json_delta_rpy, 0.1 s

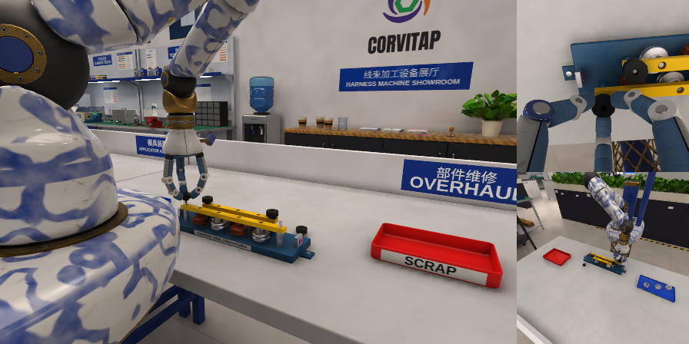R 406 138 905, 0 -1 -100, -57 -82 1, 19, tips 0 -18 146, 16 8 146, -14 9 146. Base. Camera -94 -361 1111, 84 50 -22, 52 -86 0

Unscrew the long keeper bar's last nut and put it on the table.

{"arm": {"position": {"x": 6.4, "y": -0.1, "z": 6.0}, "rotation": {"roll": 0.0, "pitch": 0.0, "yaw": -8.2}, "grip": 0.03}}
